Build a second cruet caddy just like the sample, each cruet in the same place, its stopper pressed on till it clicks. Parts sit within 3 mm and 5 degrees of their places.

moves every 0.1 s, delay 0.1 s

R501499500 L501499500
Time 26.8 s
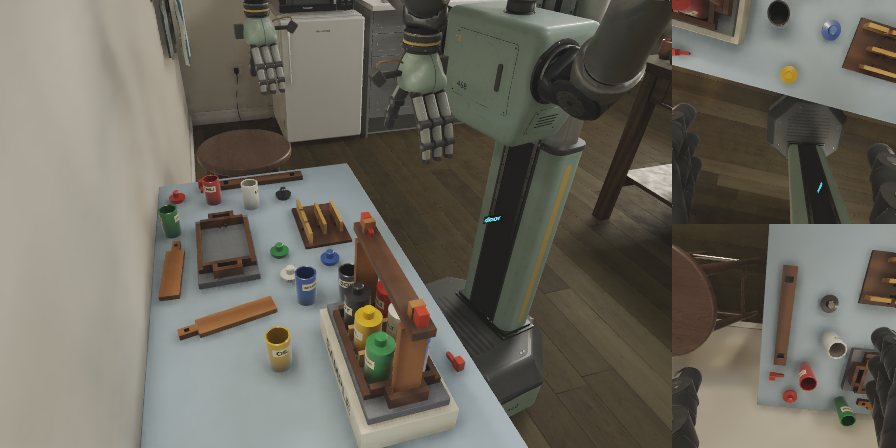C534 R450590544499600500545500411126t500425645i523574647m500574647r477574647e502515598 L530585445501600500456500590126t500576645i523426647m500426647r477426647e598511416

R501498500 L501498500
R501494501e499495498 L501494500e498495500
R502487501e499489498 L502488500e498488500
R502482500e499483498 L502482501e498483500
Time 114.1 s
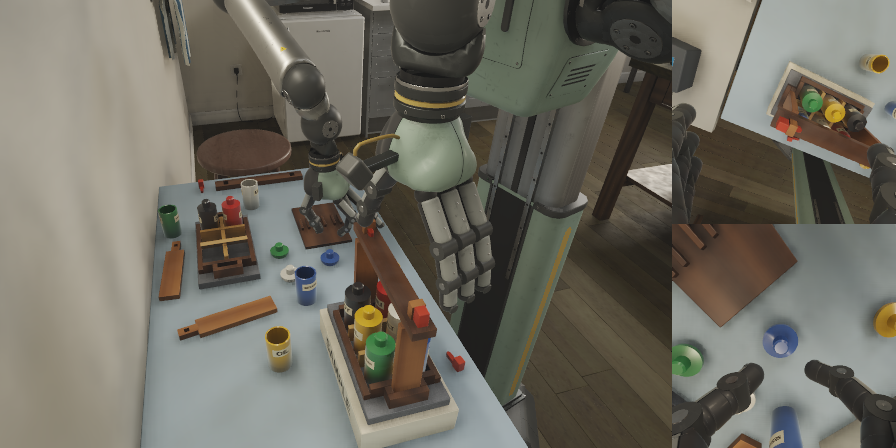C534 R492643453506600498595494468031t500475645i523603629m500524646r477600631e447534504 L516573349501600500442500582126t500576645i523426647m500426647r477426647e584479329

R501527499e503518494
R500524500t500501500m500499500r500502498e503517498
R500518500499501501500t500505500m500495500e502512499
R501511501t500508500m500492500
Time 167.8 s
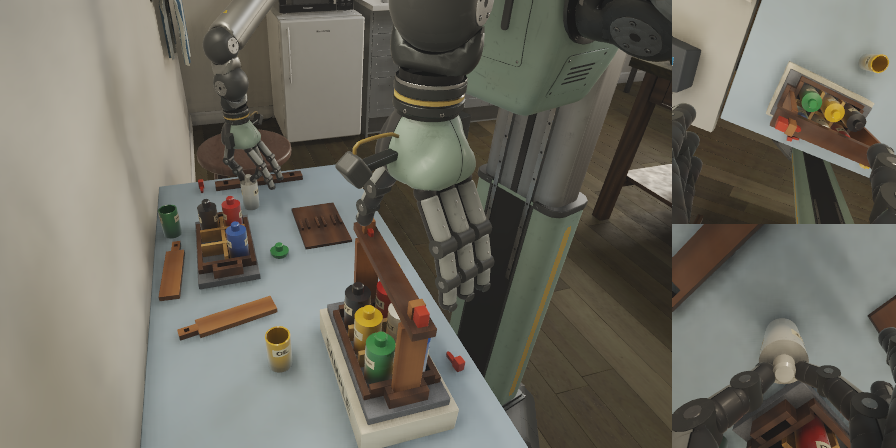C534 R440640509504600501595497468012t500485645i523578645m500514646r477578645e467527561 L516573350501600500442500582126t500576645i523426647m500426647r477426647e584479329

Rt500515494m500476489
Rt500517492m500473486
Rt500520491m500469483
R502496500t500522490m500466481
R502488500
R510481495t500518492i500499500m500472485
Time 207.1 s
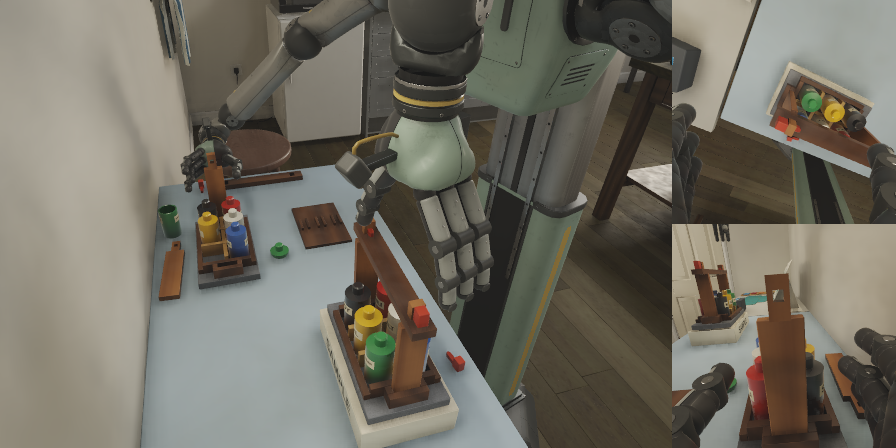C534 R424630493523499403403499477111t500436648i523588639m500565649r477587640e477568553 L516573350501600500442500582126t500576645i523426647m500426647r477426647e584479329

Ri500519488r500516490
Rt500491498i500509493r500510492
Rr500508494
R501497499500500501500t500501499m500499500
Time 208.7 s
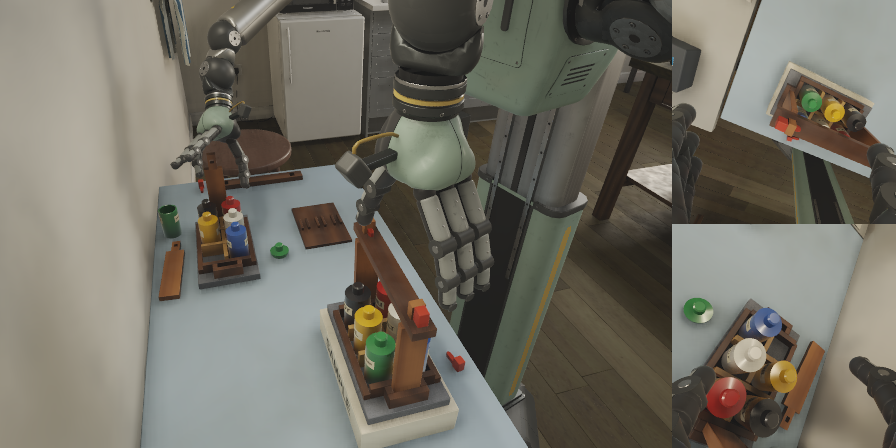C534 R435618466506576435452445431109t500435646i523602630m500562647r477600632e475533568 L516573350501600500442501582126t500576645i523426647m500426647r477426647e584479329

R496503469524482521500r500504496e465516459
R489502469525481520500r500503498
R483502471526479518500m500501500e457506434
R478502474526479516500r500503497e460499425
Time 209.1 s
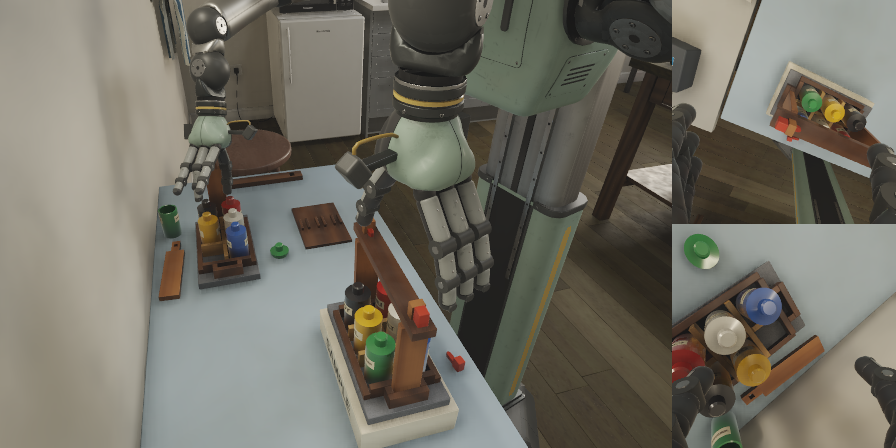C534 R431620454495594466491466406111t500435645i523603629m500563647r477601631e459538546 L516573350501600500442501582126t500576645i523426647m500426647r477426647e584479329

R472504476525480514500e466491420
R469509476524481511500e473482417
R465520477516487507500e483485429
R465532480507496503500e493500446
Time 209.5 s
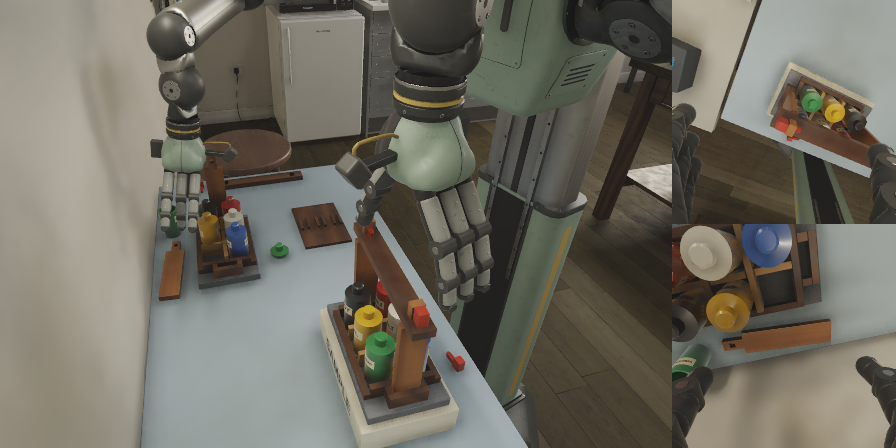C534 R417624444485599495520498402112t500435645i523603629m500564647r477602629e448533515 L516573349501600500442500582126t500576645i523426647m500426647r477426647e584479329

R476539488501500501500e499516465
R488538495e503524482
R497529500e503519491
R500519501
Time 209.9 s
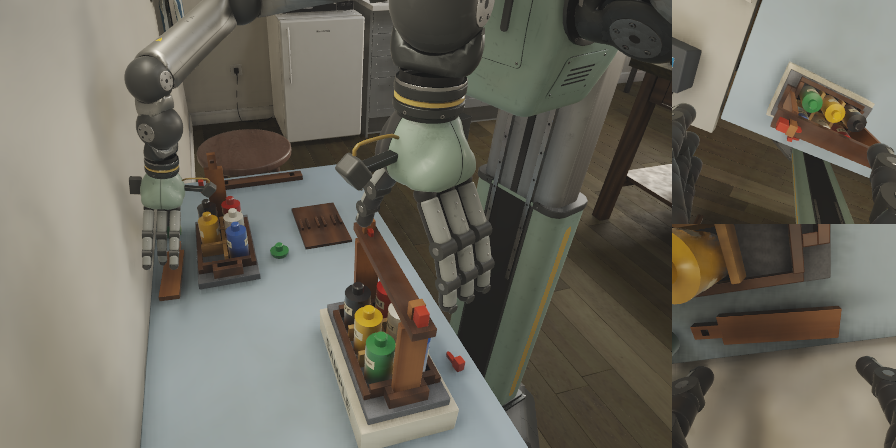C534 R410639441485599496521499402112t500435645i523603629m500564647r477602629e448540506 L516573349501600500442500582126t500576645i523426647m500426647r477426647e584479329

R501509500
hold
hold
R501500501
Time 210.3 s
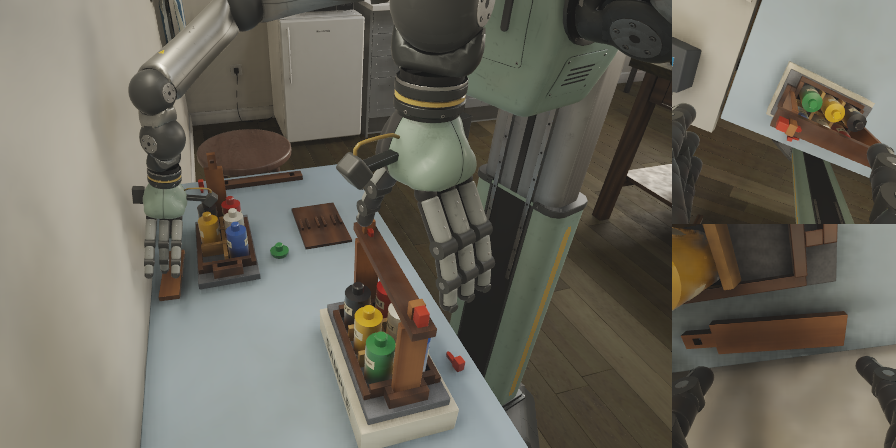C534 R410642440484599496520499402112t500435645i523603629m500564647r477602629e448541505 L516573349501600500442500582126t500576645i523426647m500426647r477426647e584479329

hold
hold
R501499501
R501499502
hold
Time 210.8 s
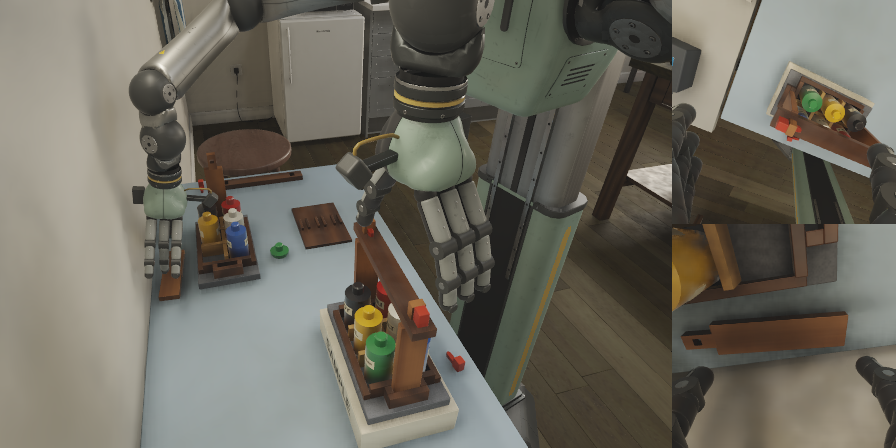C534 R410642440484599496520499402112t500435645i523603629m500564647r477602629e448541506 L516573349501600500442500582126t500576645i523426647m500426647r477426647e584479329

hold
hold
R501511501
R501522501
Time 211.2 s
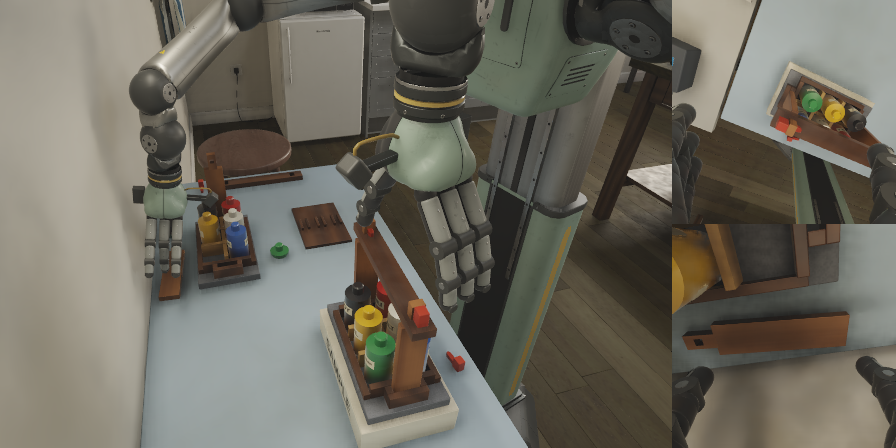C534 R410644441484599495520499402112t500435645i523603629m500564647r477603629e449542505 L516573349501600500442500582126t500576645i523426647m500426647r477426647e584479329

R501526502
R500522501
R501516501
R501510501
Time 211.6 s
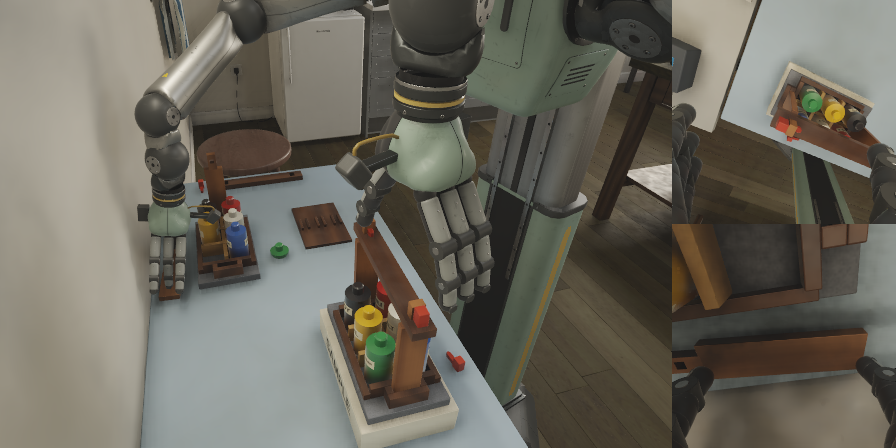C534 R410654441484599496520499402112t500435645i523603629m500564647r477603629e450547503 L516573349501600500442500582126t500576645i523426647m500426647r477426647e584479329

R501506501
R501504501
hold
R501501501
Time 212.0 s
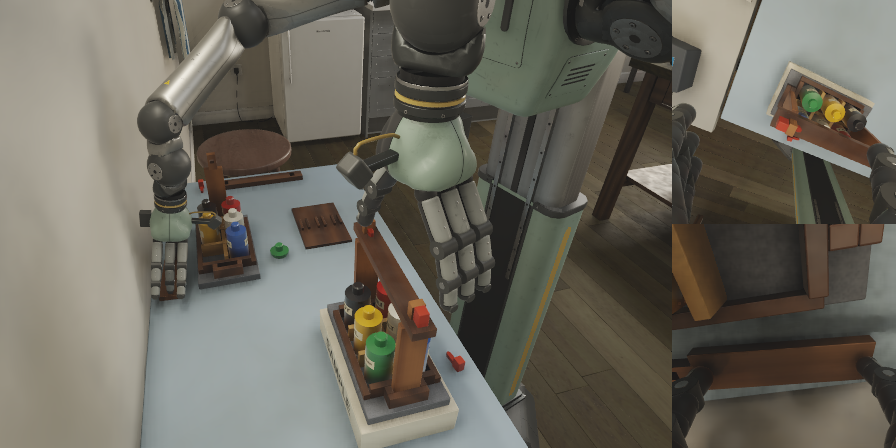C534 R410655441484599496520499402112t500434645i523603629m500564647r477603629e450548502 L516573349500600500442500582126t500576645i523426647m500426647r477426647e584479329

hold
hold
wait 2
R502501499
R503501495
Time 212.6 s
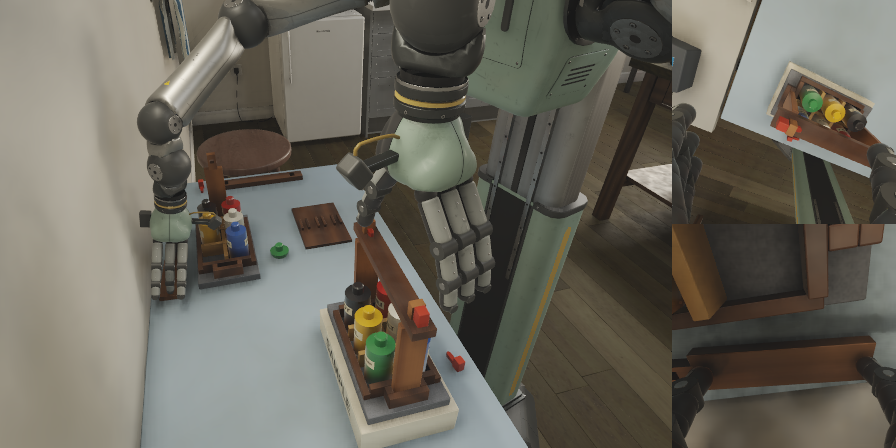C534 R410656441484599496520499402112t500434645i523603629m500564647r477603629e450549501 L516573349501600500442500582126t500576645i523426647m500426647r477426647e584479329

R505501488
R508501480t500502500
R509501474
R511501469
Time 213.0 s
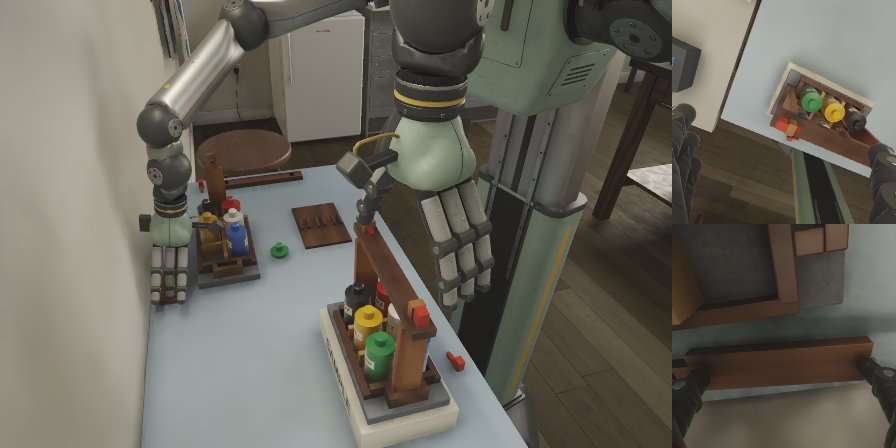C534 R412656435484599496520499402114t500432644i523603629m500564647r477603629e451550495 L516573350501600500442500582126t500576645i523426647m500426647r477426647e584479329

R511501467t500503501
R512501467t500504501
R512501467
R511501467t500505501
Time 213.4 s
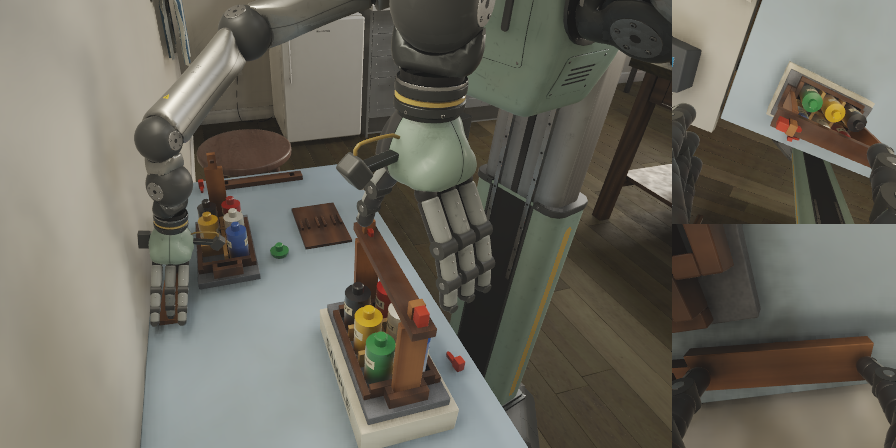C534 R416656421484599496520499402114t500432644i523603629m500564647r477603629e454551483 L516573349501600500442500582126t500576645i523426647m500426647r477426647e584479329

R511501467
R512500468499500500500t500505502
R515501470
R519501475t500505502
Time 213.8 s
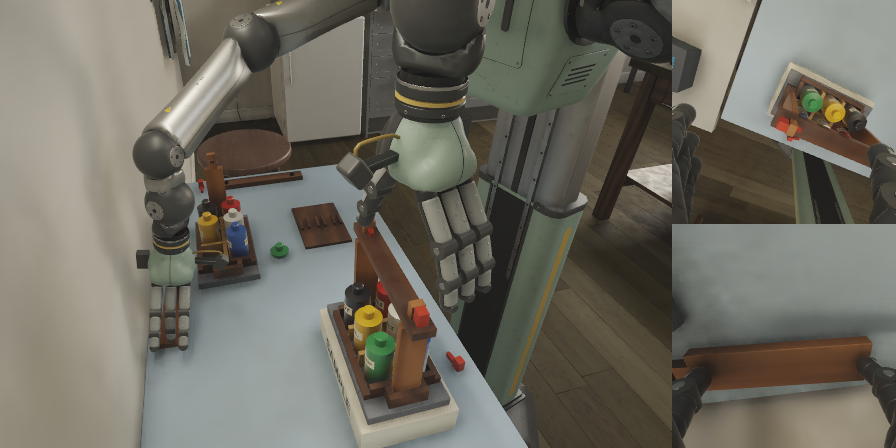C534 R420656407484599496520499402113t500433644i523603629m500564647r477603629e460553469 L516573349501600500442500582126t500576645i523426647m500426647r477426647e584479329

R523501483
R526502491
R524503497t500506501
R519503500
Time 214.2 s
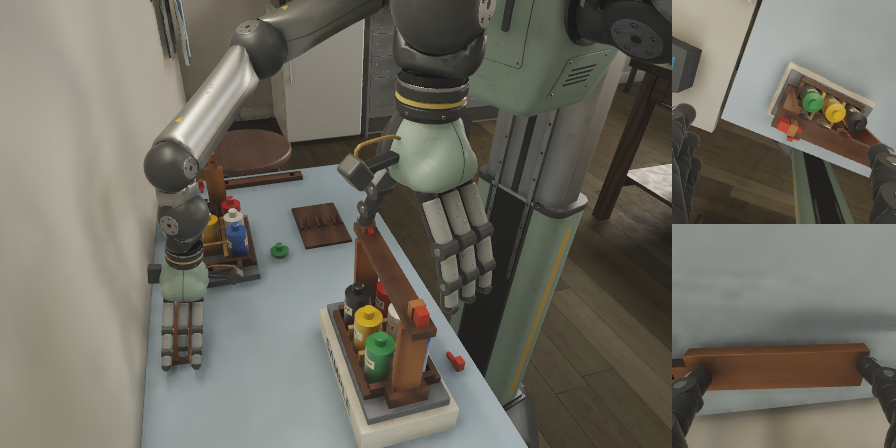C534 R430656400484599496520500402113t500433645i523603629m500564647r477603629e461554467 L516573349500600500442500582126t500576645i523426647m500426647r477426647e584479329

R512503501
hold
hold
R502503501m500498500
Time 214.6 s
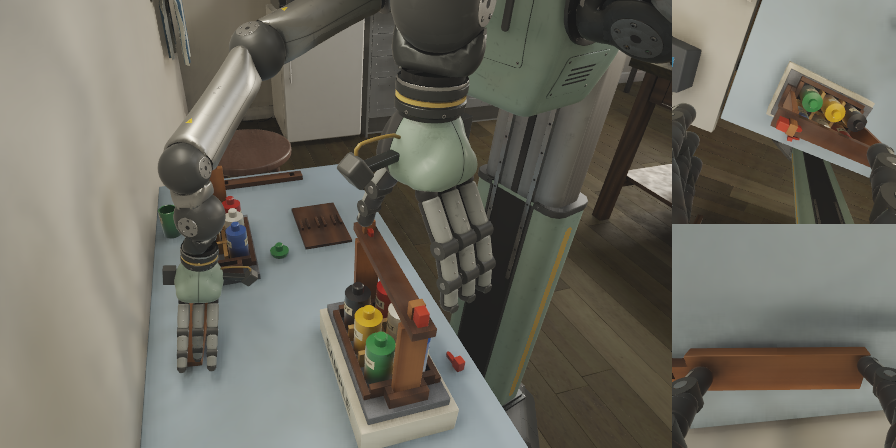C534 R433656400484599497520500402113t500434645i523603629m500565647r477603629e461554467 L516573349500600500442500582126t500576645i523426647m500426647r477426647e584479329

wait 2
R501495502t500504501m500496501 Lt500496500i500504500m500504500r500504500
R502487502t500507502i500497503m500490502r500497503 Lt500493500i500507500m500507500r500507500
R507479505498499500500t500499500i500499500m500499500r500501500 Lt500490500i500510500m500510500r500510500
R516476509499497499500t500499499m500500499 Lt500490500i500510500m500510500r500510500
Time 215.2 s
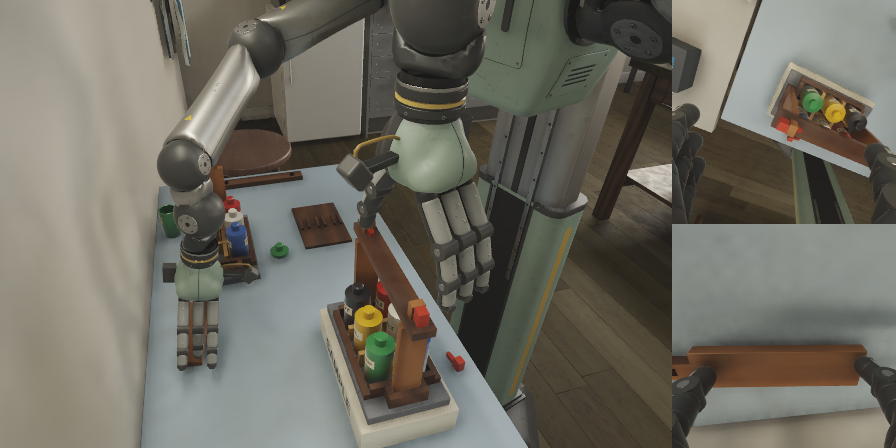C534 R434652400484599496521499402104t500438646i523602630m500559647r477602630e459552471 L516573349501600500442500582121t500570645i523432647m500432647r477432647e584479329

R527478516499495499500t500502499i500501499m500499499r500501499 Lt500491500i500510500m500510500r500510500
R537481519499493500500t500506500m500494500 Lt500492500i500510500m500510500r500510500
R541487522499492500500t500509500m500491500 Lt500494500i500511500m500511500r500511500
R542490523499491499500t500511500m500489500r500501499e492493521 Lt500494500i500511500m500511500r500511500
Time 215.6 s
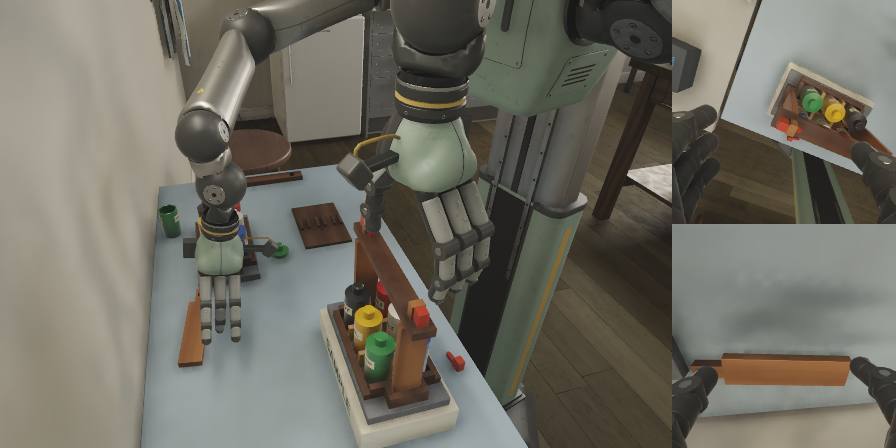C534 R449643408485598492530497405096t500442645i523601631m500555647r477601630e454551483 L516573349500600500442500582096t500559646i523446647m500446647r477446647e584479329

R541491527499490499500m500489500e490485522 Lt500493500i500511500m500511500r500511500
R536491531499490500500t500507500m500489500 Lt500492499i500511500m500511500r500511500
R529491537499490500500t500505500m500488500 Lt500491499i500511500m500511500r500511500
R523491542498490499500t500506500m500488500 Lt500491500i500505500m500505500r500505500
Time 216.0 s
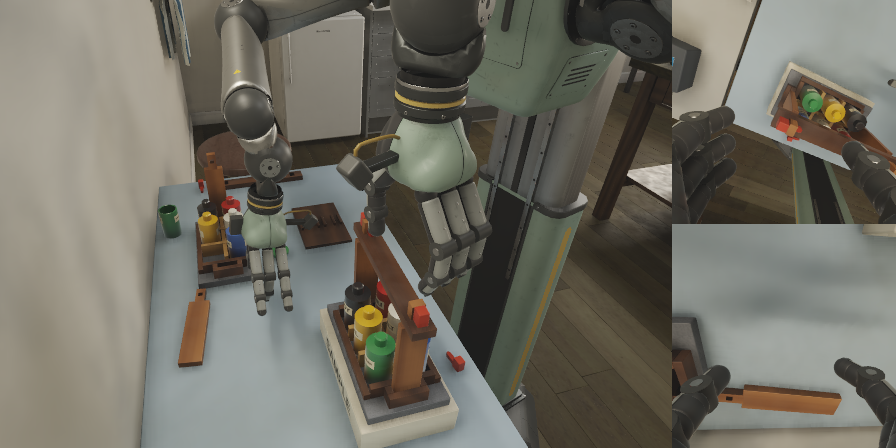C534 R463640418486598488543496410077t500449645i523601631m500544647r477601631e450547495 L516573349501600500442500582077t500553645i523458647m500458647r477458647e584479329

R513492546498490499500t500508500m500488500 Lt500490500i500505500m500505500r500505500
R505493548499490500500t500509500m500488500 Lt500490500i500504500m500504500r500504500
R499493548499491501500t500509500m500489500 Lt500490500
R495494548499491501500t500509500m500495500 Lt500498500i500503500m500503500r500503500
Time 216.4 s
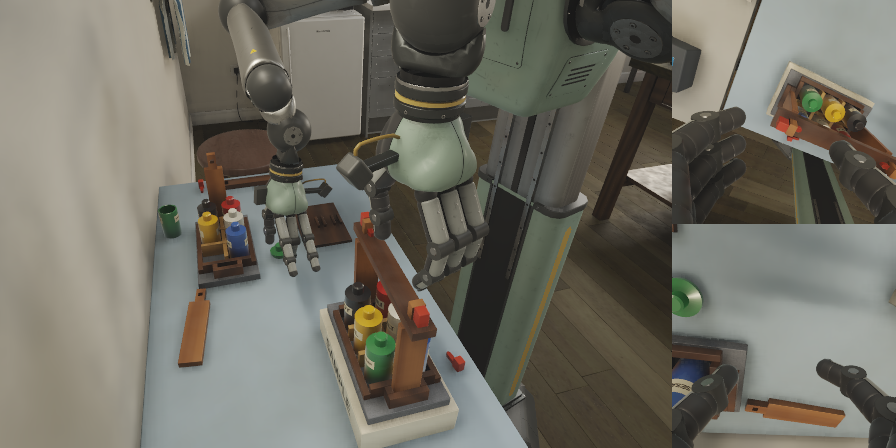C534 R468637438488598484556494417055t500457645i523601631m500530647r477601631e450544517 L516573349501600500442500582061t500542645i523464647m500464647r477464647e584479329

R493498545499492500500t500510500m500496500 Lt500491499i500507499m500507499r500507499
R494501542499493500500t500511500 Lt500498500i500500499m500500499r500500499
R496507531499495500500t500512500m500498500 Lt500498500i500499500m500499500r500499500
R498512519499497500500t500506498i500501499m500490497r500501499
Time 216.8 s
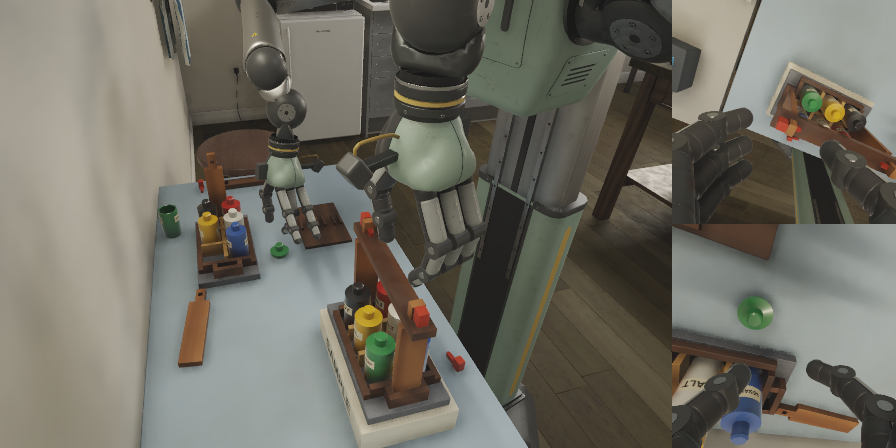C534 R465636457489598481565493424039t500468645i523601631m500524647r477601631e456542539 L516573350501600500442500582052t500537645i523467646m500467646r477467646e584479329

R499513508t500502499i500502498m500499500r500502498
R500513502t500503500 Li500499500m500499500r500499500
R501507499
Rr500503497
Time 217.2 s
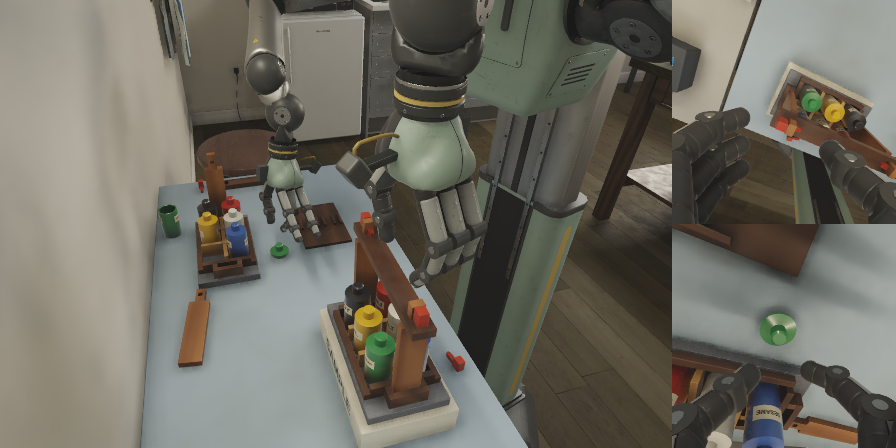C534 R464642460489597480566492425031t500473645i523601631m500522646r477600631e457544541 L516573349501600500442500582054t500537645i523465647m500465647r477465647e584479329

R501499501
hold
hold
hold
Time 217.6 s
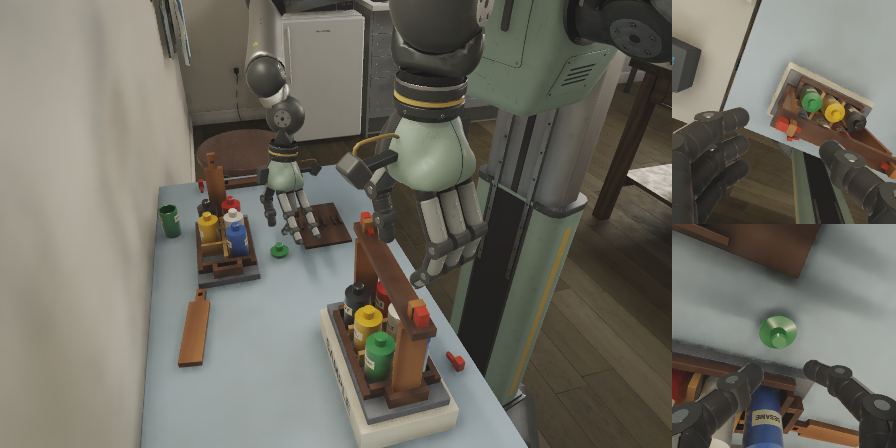C534 R464642460489597480566492425030t500475645i523601631m500523647r477600631e457544542 L516573350501600500442500582054t500537645i523465647m500465647r477465647e584479329

R501500499
L502500500
R500499499
R500499500
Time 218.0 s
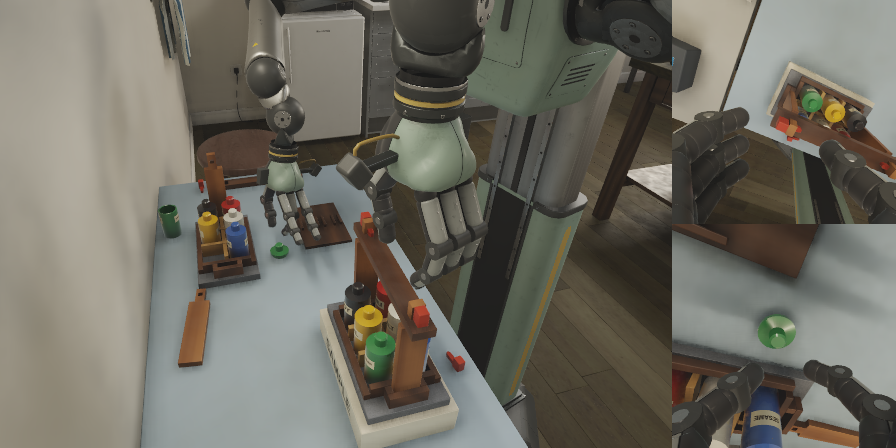C534 R464642459489597480566492425030t500475645i523601631m500523647r477600631e457544541 L516573349501600500442500582054t500537645i523465647m500465647r477465647e584479329

hold
L501499501
R501504501500500501500
R501513501501499501500
R501521501501499501500
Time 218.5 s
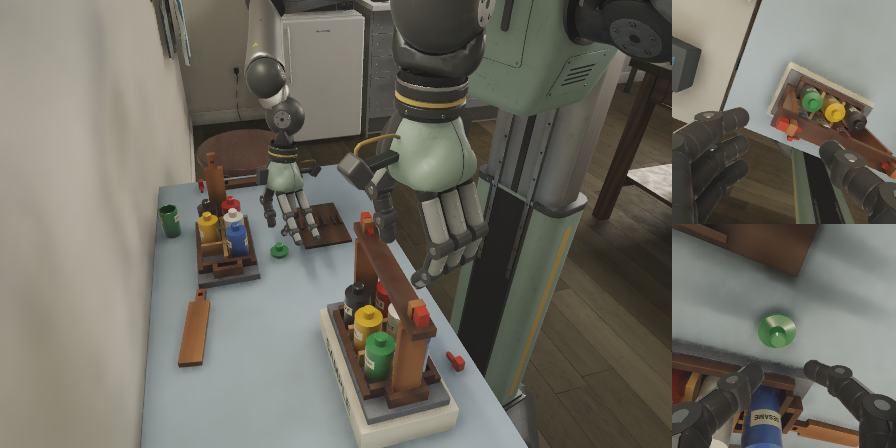C534 R464644460488597481566493425030t500475645i523601631m500523647r477600631e457545541 L516573349501600500442500582054t500537645i523465647m500465647r477465647e584479329

R501523500
R500520500500500501500t500504500i500502498m500497500r500502498
R501515501t500508500m500493500
R501508501t500510500m500490500
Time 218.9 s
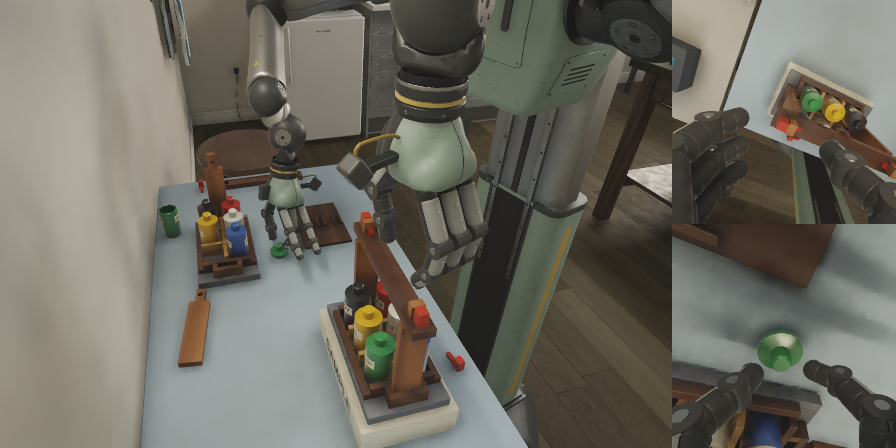C534 R464653459488598482567494426028t500476645i523600631m500522647r477600631e458550539 L516573349501600500442500582054t500537645i523465647m500465647r477465647e584479329

Rt500503499m500496499
Rt500510496i500500499m500486494r500501499
Rt500518492i500498502m500475487r500498502
Rt500520491i500495504m500473486r500495504
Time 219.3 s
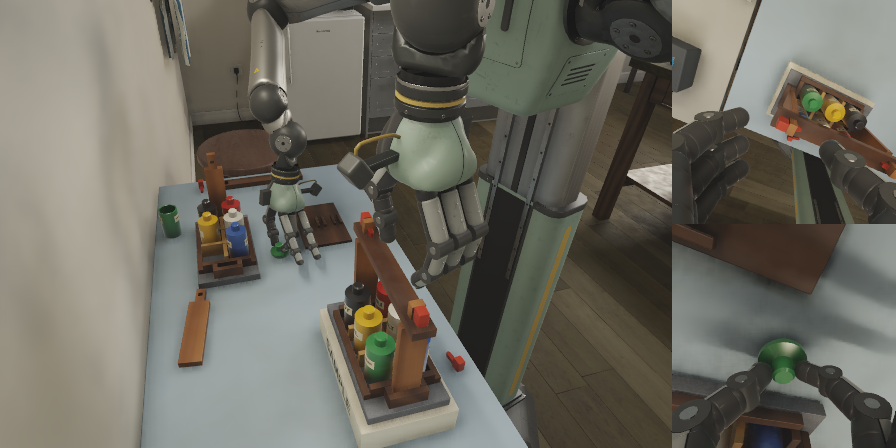C534 R464655460488597481567494426013t500483644i523599633m500514645r477599632e458550539 L516573349501600500442500582054t500537645i523465647m500465647r477465647e584479329

Rt500513495i500494505m500482493r500493505
Rt500509497i500493505m500487496r500493505
R501496500i500494504r500493505
R501491500m500486495r500493504
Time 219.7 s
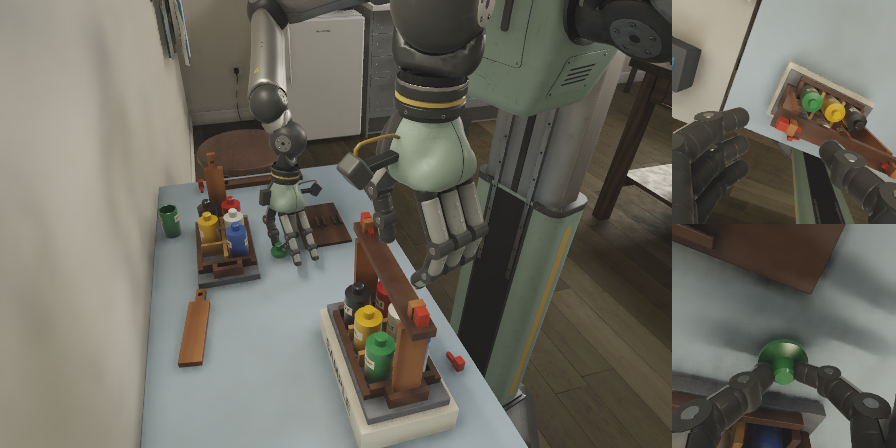C534 R464655460488597481567494426013t500484644i523592638m500514646r477592638e458550539 L516573349501600500442500582054t500537645i523465647m500465647r477465647e584479329

R500479500i500496503
R499466500i500495503e495482502
R495453500i500497502r500495502
R490446500t500511496i500499500m500484494r500495503
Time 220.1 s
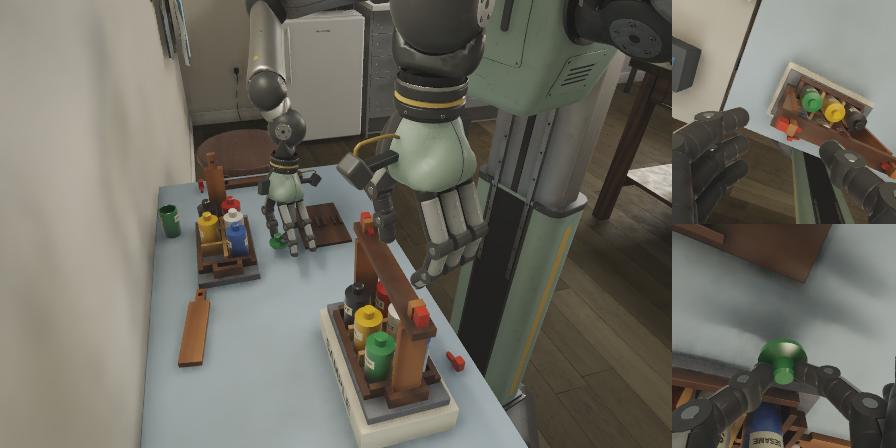C534 R463644460488597481567494426013t500484644i523586642m500514646r477585642e457543541 L516573349501600500442500582054t500537645i523465647m500465647r477465647e584479329

R478446499t500513495i500499500m500481492r500494503
R465454498t500515493m500478489
R452467498t500517492i500497502m500475487
R445484499t500518492i500496502m500474486
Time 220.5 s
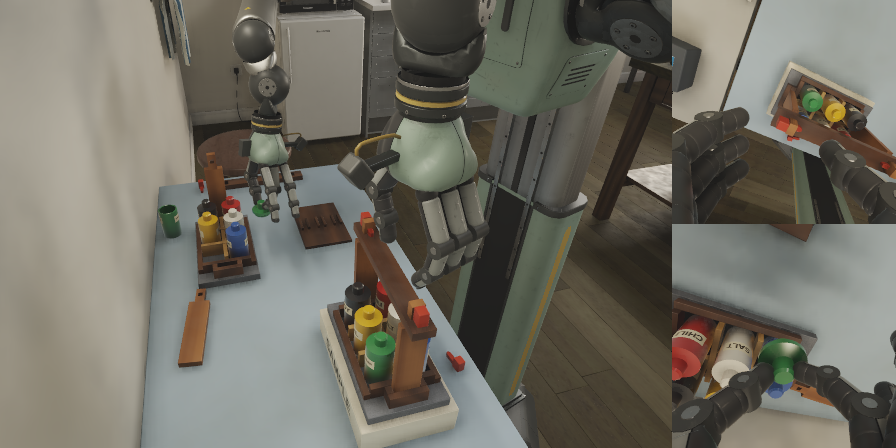C534 R451622459487597481567494426012t500484644i523584642m500514646r477579645e456534543 L516573349501600500442500582054t500537645i523465647m500465647r477465647e584479329

R440494504t500519491m500472485r500499500e497492495
R441498510i500499500
R442499518t500520490i500498500m500471484
R446499526t500521490i500498501m500470483
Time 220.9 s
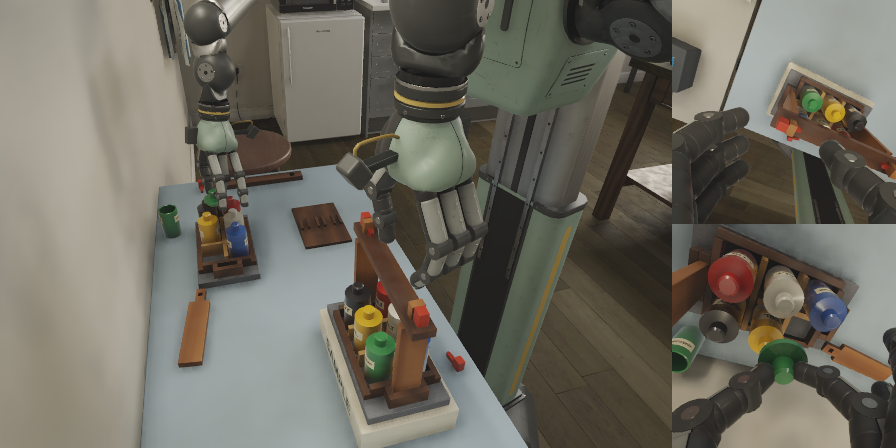C534 R426620461488598481567494426012t500484644i523581644m500513646r477578645e456531543 L516573349501600500442500582054t500537645i523465647m500465647r477465647e584479329

R449500532i500497501
R451503535
R460508530
R472514522
